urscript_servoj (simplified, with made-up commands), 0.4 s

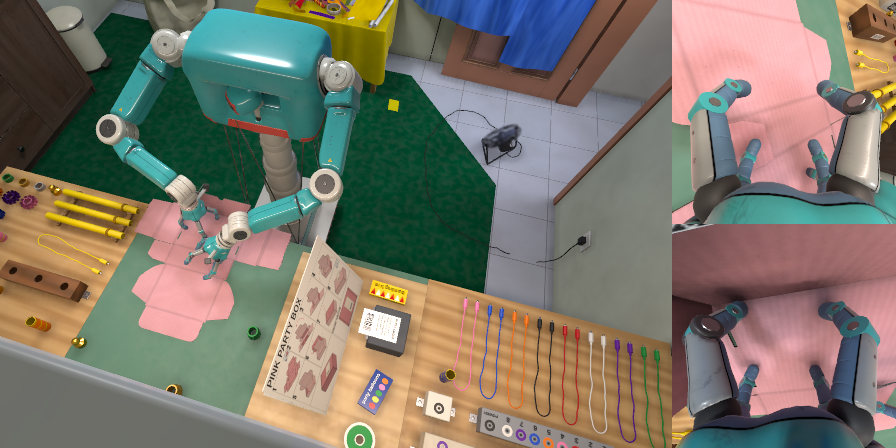R joints 55 35 -70 96 -118 82 -146, 416 -139 15, 0 1 -100, 82 58 1, 99, tips 0 -56 123, 54 0 124, 0 56 123, -55 0 123. L joints 63 19 -74 68 -124 30 15, 574 -52 62, 44 -59 -68, 41 -54 74, 90, tips 0 52 123, 52 0 123, 0 -51 123, -53 0 123. Torso joints 472. Base. Camera 933 481 1253, -45 -11 -88, -25 97 1
right: servoj([0.9537, 0.6178, -1.2267, 1.6779, -2.0536, 1.4385, -2.5463])
right: rq_move(55)
right: set_thumb([0.000, -0.056, 0.123])
right: set_index([0.054, 0.000, 0.124])
right: set_middle([0.000, 0.056, 0.123])
right: set_ring([-0.055, 0.000, 0.123])
left: servoj([1.0953, 0.3333, -1.2920, 1.1836, -2.1723, 0.5250, 0.2657])
left: rq_move(73)
left: set_thumb([0.000, 0.052, 0.123])
left: set_index([0.052, 0.000, 0.123])
left: set_middle([0.000, -0.051, 0.123])
left: set_ring([-0.053, 0.000, 0.123])
set_torso([0.472])
set_base([0.000, 0.000, 0.0000])

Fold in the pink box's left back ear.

right: servoj([0.9415, 0.6136, -1.2373, 1.6578, -2.0592, 1.4257, -2.5577])
right: set_index([0.058, 0.000, 0.124])
right: set_ring([-0.061, 0.000, 0.124])
left: servoj([1.0902, 0.3153, -1.2964, 1.1540, -2.1707, 0.5105, 0.2549])
left: rq_move(69)
left: set_middle([0.000, -0.053, 0.124])
